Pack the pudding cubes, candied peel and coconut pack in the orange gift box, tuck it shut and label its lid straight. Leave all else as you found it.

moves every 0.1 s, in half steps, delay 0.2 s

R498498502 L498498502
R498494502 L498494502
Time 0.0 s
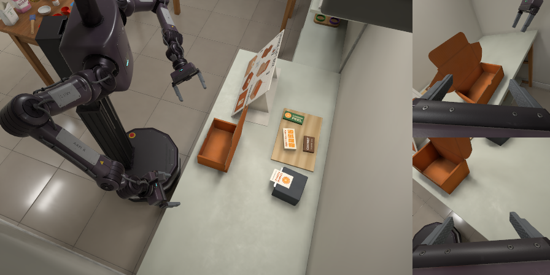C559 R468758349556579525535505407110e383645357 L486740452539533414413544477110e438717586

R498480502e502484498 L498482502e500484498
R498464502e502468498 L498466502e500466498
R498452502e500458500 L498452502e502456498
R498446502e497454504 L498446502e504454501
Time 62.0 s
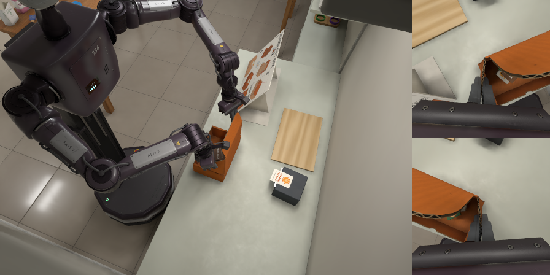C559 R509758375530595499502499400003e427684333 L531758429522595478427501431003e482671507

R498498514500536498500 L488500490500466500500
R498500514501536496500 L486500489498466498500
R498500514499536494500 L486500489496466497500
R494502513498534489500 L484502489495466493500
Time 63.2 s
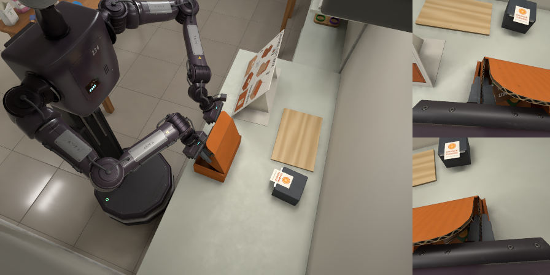C559 R503764383559576471452504412003e424693335 L522764427562575477470496405003e477678515

R485520508487498471500 L483522503489502472500
R485520506486496473519 L483522503490504474500
R487518504488496476500 L487520504492504476500e508530465
R492514501491498480500 L489514502495504481500e501536472
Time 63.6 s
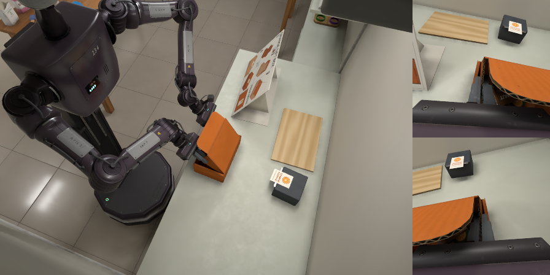C559 R500769384575556465454506411003e428688337 L519769428577556470468493405003e477681513

L491508503500502490500
hold
hold
hold
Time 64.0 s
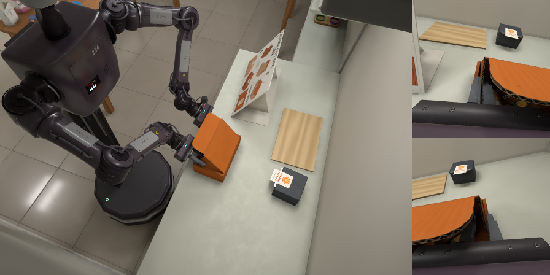C559 R499771384578550463455506411022e431686341 L518771429581550468467494406003e477685509

hold
hold
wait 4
R481488507 L496500499500500500490
R461476512500498500500
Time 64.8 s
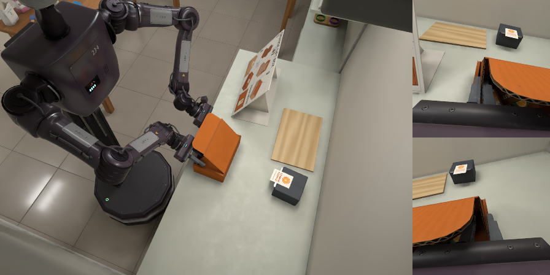C559 R499771384578550464455506411022e431686341 L518771429581550468467494406003e477685509

R448470505505494505500
R446468493512490510500
R459470477518484515500
R477472466521480518500
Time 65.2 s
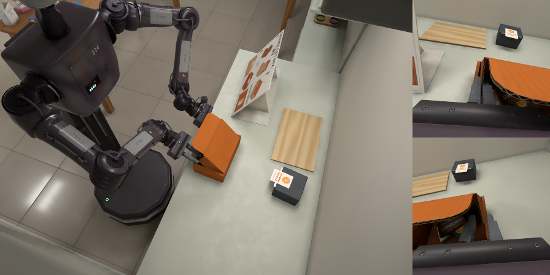C559 R490765385578555469458508409022e427683333 L518771429581550468467493406002e477685509

R497472461523480520500
R509470461523480522540e455422440
R522470463523480522540
R534472467523480520540
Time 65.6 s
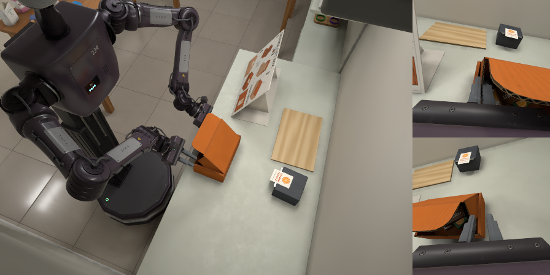C559 R488759378571570491470518406022e420664320 L518771429581550468467494406002e477685509

R547474475523478520540
R554478483523478520540
R560486492523478520540
R565494501523478520540
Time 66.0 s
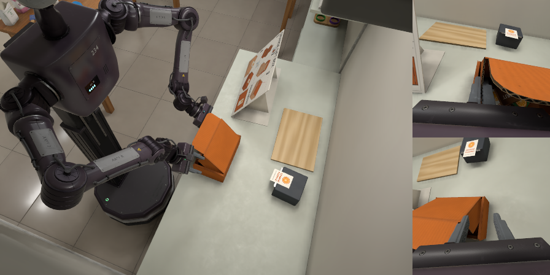C559 R498754372559579514482531407062e414657314 L518771429581550469467494406002e477685509

R566504515523478518528
R568516528523478518500
R566534544522478516500
R561544557522478514500
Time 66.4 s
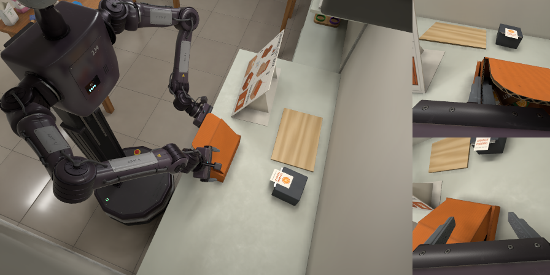C559 R514755374543582537492545411104e423660322 L518771429581550469467494406002e477685509

R546556561518482511500
R535560559515484509500
R518556548511486504500
R506544536510492500500
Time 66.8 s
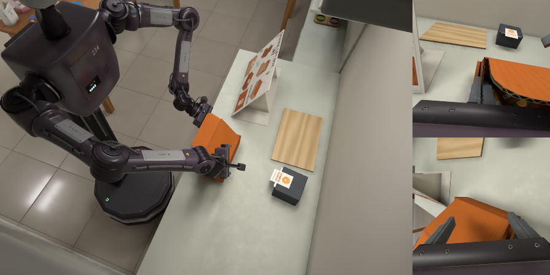C559 R526768389527579556501558418104e436674343 L518771429581550469467494406002e477685509

R496534522504496499500
R489526516 L498498500500500500520
R490514509
R493504503500502500500
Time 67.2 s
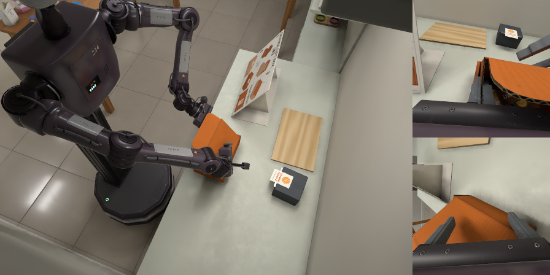C559 R526776394525577559503560420104e437683353 L518771429581550468467494406002e477685509

hold
hold
hold
L494498499
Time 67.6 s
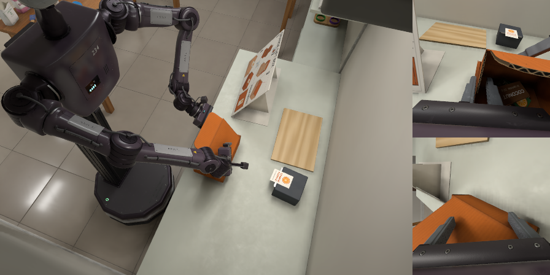C559 R526776394526577559503560420104e437683353 L518771429581550468467494406022e477685509

L481490505e492504513
L466478510e483508526
L448468518e478510533
L440462520500500500500e473512538
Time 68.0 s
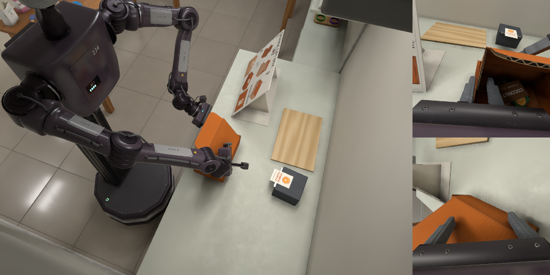C559 R526776394526577559503560420104e437683353 L515769430580550468467494406022e476686512

L443468511505504509500e475498540
L452476494509508516478e483478540
L453480476513512520500
L450482461514514523500
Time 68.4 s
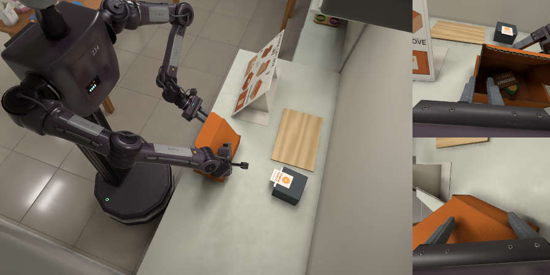C559 R526776394526577559503560420104e437683353 L503762432576557468464495407022e471685520

L452480459513512520500
L456478462509512516500
L457480464509512516500
L459480465508512514500
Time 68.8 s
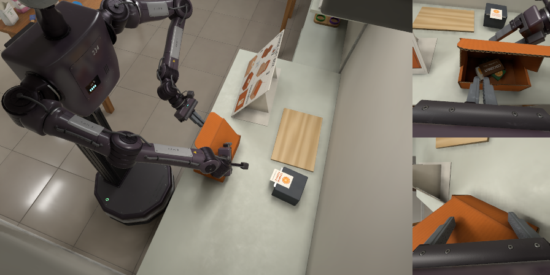C559 R526776394526577559502560420104e437683353 L494758423564570467456497410000e470683523

L464472463508514512500
L466464460509518510500
L470460460507518507500e499562447
L482448452505524505500e512542441
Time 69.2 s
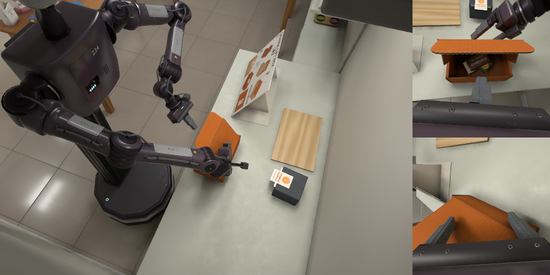C559 R526776394526577559503560420104e437683353 L486750414553577464445498416000e469692518

L495440446502528500500e524514443
L504454450501524496500
L507478461499520496500
L504490476498512498500
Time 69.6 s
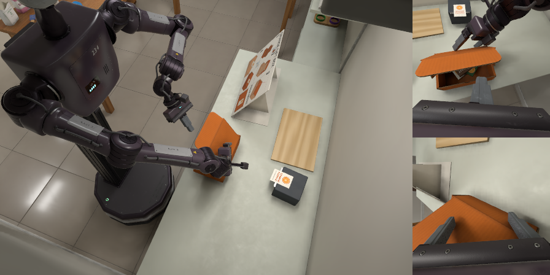C559 R526776394526577559503560420104e437683353 L486741405547577457433499426000e472697508

hold
hold
hold
L496500497
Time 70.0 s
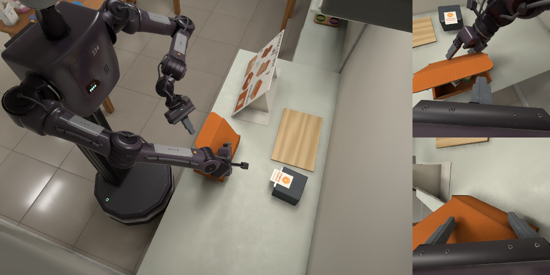C559 R526776394526577559503560420104e437683353 L486740402545577454429499430000e472696508

hold
hold
R492498501
hold
hold
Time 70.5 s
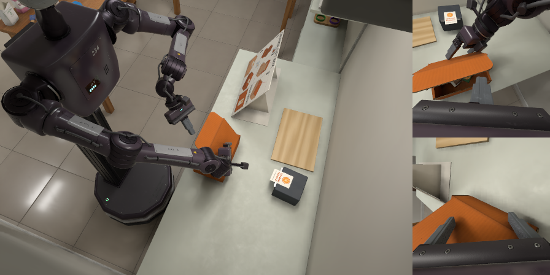C559 R526776394526577559503560420104e437683353 L486740402545577454429499430000e472697508

hold
R494498499502502502500 L503500494
R492498501501502504500 L508502489
L510502488500498500500
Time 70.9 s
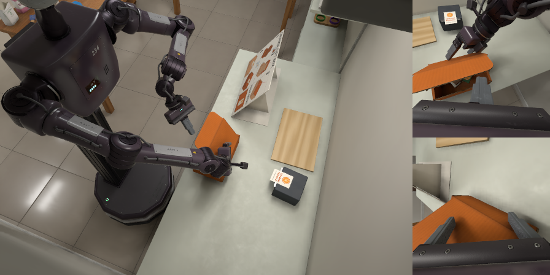C559 R525776394525577559502561421104e437683353 L487740401545577454429499430000e472697508

R494498501 L508500487
R494498501500500500500 L508504489
L506512491
L499514496
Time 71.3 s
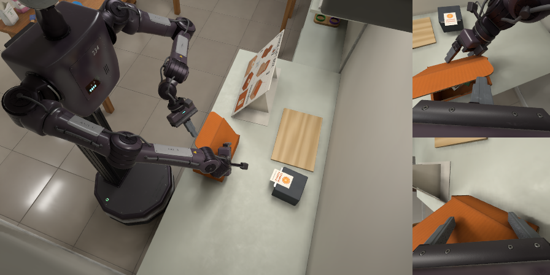C559 R525776394525577559500561421104e437683353 L490741399545577454430499429000e473697505

L492516501
L489522502
L489528502
L493534503
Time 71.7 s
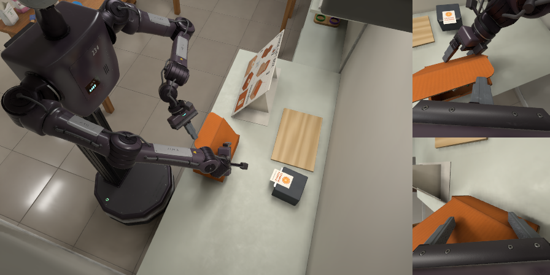C559 R525776394525577559500561421104e437683353 L489745399545577454429499429000e472698507

L496536501
L500538500
L504538499
L511536498
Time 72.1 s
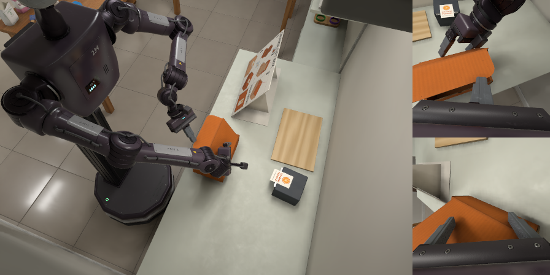C559 R525776394525577559501561421104e437683353 L487752399545577454429499429000e470698510

L515534494
L517530493
L517524493
L513514496
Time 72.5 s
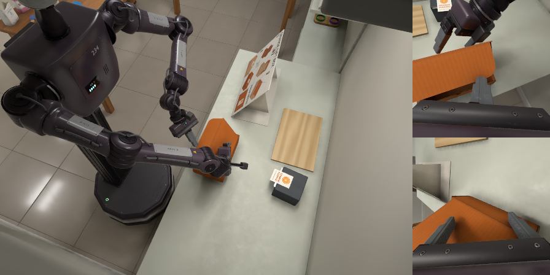C559 R525776394525577559501561421104e437683353 L490760398545577454429499429000e470699509

hold
hold
hold
R492500501499494496500 L500518500
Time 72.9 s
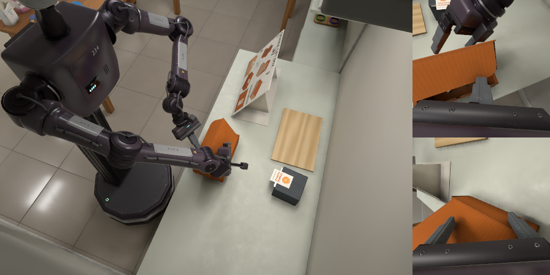C559 R525776394525577559500561421104e437683353 L491762397545577454429499429000e470699509

R487500502497488491500 L498534502
R486502502496488489500 L496538501
R488502500496490489500 L498532502
R488502500495488491500 L498528502
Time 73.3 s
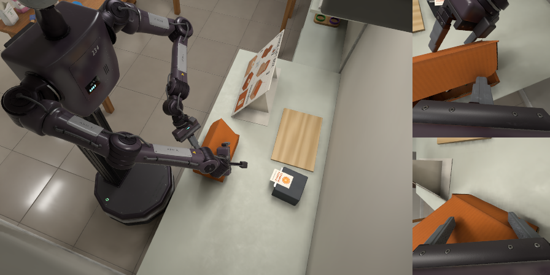C559 R524776395525577559510559420104e437682351 L491769398545577454429499429000e470700508

R488502500497488493500 L498526502
R486502500495488491500 L498526502
R486502500496486489500 L496524501
R486504498496486489500 L496512501
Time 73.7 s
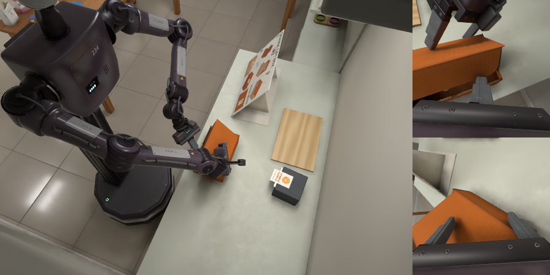C559 R522777395525576559519556419104e436681349 L491774398545577454429499429000e470701508

R486504498494486489500 L493504503
R484508499493486491500 L491498503
R482510501493484491500 L491496503
R482510499494484489500 L493496503
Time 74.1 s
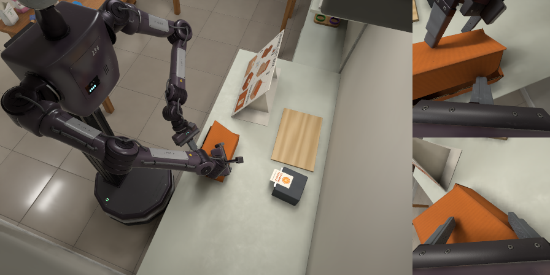C559 R521777394525576560532552421104e436680347 L489776398545577455429499429000e469701508

R484510497492484488500 L493494503
R484510497492482486500 L485486508
R484510497492482486500 L473480514
R485508493491482484500 L466474521
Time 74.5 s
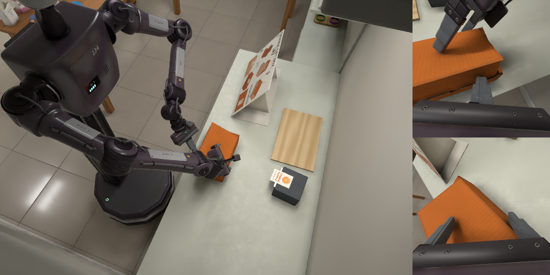C559 R518778395525576560545546424104e435680345 L488774400545577454430499429000e469701509

R485508491491480482500e497506495 L463472524
R485508491491478482500e495510495 L466476521
R485508491491478484500e498508500 L475480514
R487508492492482485500e496506497 L487488506
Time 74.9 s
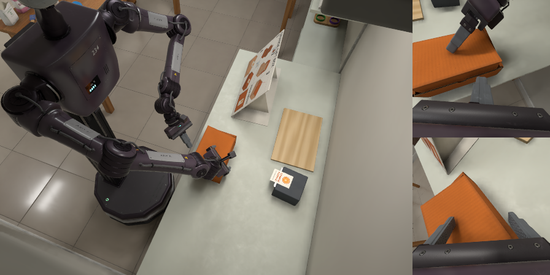C559 R515780394525576560563534430104e435680343 L480768405545577454430499429000e468698514

R489510492494484487500e498508502
R489508492494486489500e496506499
R493504493493490491500
R495504493495494493500
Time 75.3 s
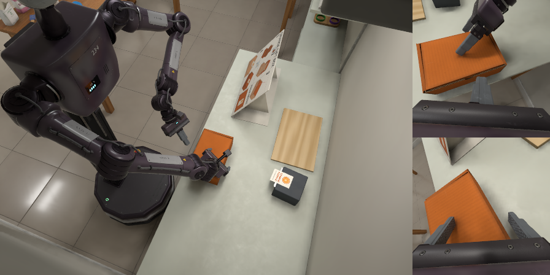C559 R514781393524576560573526437104e434680342 L479768405545577454430499429000e468697515

hold
hold
hold
R498480487 L510482500496494501500
